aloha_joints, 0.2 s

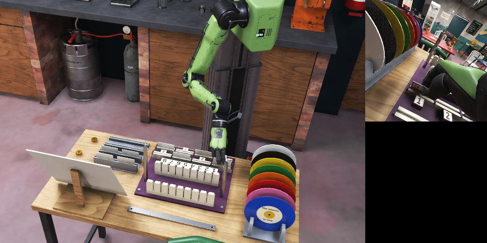R joints -7 21 111 -62 44, 472 -292 844, 18 8 -98, 86 -50 12, 0, tips 15 42 124, 23 54 125, 6 54 125, -10 42 56. Torso joints 764. Base. Camera 1568 -836 1956, -76 25 -60, 28 96 4
[-0.130, 0.371, 1.931, -1.090, 0.762, 0.00, 0.015, 0.042, 0.124, 0.023, 0.054, 0.125, 0.006, 0.054, 0.125, -0.010, 0.042, 0.056, 0.764, 0.000, 0.000, 0.000]

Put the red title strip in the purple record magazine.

[-0.127, 0.365, 1.913, -1.082, 0.754, 0.00, 0.017, 0.058, 0.118, 0.022, 0.047, 0.122, 0.005, 0.047, 0.121, -0.010, 0.042, 0.057, 0.764, 0.000, 0.000, 0.000]
